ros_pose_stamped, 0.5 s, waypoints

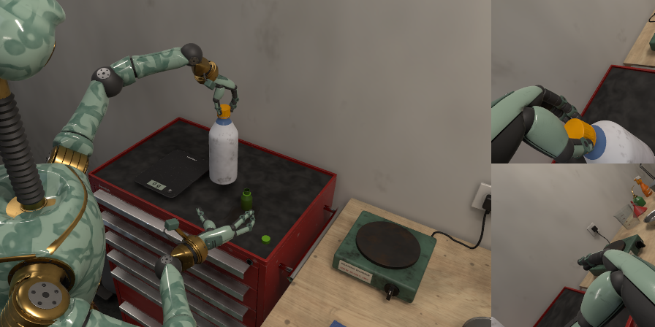R 414 135 178, 30 96 0, 96 -30 -1, 81, tips 13 -23 96, 17 101 99, 3 102 98. L 468 436 284, -1 -2 -100, -89 -46 2, 27, tips 13 -19 104, 18 -56 105, 3 -61 105. Camera 287 -627 867, 18 79 -58, 98 -21 2
right_pose: {position: {x: 0.4141, y: 0.1345, z: 0.1781}, orientation: {x: -0.570, y: -0.417, z: -0.568, w: 0.422}}
right_gripper: {position: 0.0806}
right_thumb: {thumb_x: 0.0126, thumb_y: -0.0227, thumb_z: 0.0962}
right_index: {index_x: 0.0174, index_y: 0.1005, index_z: 0.0987}
right_middle: {middle_x: 0.0034, middle_y: 0.1016, middle_z: 0.0980}
left_pose: {position: {x: 0.4681, y: 0.4358, z: 0.2840}, orientation: {x: 0.855, y: -0.518, z: -0.001, w: 0.010}}
left_gripper: {position: 0.0265}
left_thumb: {thumb_x: 0.0131, thumb_y: -0.0191, thumb_z: 0.1044}
left_index: {index_x: 0.0183, index_y: -0.0555, index_z: 0.1048}
left_middle: {middle_x: 0.0031, middle_y: -0.0609, middle_z: 0.1054}

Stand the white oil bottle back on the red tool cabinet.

right_pose: {position: {x: 0.4149, y: 0.1340, z: 0.1779}, orientation: {x: -0.573, y: -0.417, z: -0.569, w: 0.416}}
right_thumb: {thumb_x: 0.0127, thumb_y: -0.0232, thumb_z: 0.0959}
right_index: {index_x: 0.0175, index_y: 0.1027, index_z: 0.0962}
right_middle: {middle_x: 0.0035, middle_y: 0.1017, middle_z: 0.0983}
left_pose: {position: {x: 0.4976, y: 0.4781, z: 0.2478}, orientation: {x: 0.878, y: -0.479, z: 0.000, w: 0.004}}
left_gripper: {position: 0.0113}
left_thumb: {thumb_x: 0.0176, thumb_y: -0.0535, thumb_z: 0.0901}
left_index: {index_x: 0.0172, index_y: -0.0373, index_z: 0.0976}
left_middle: {middle_x: 0.0043, middle_y: -0.0438, middle_z: 0.0986}
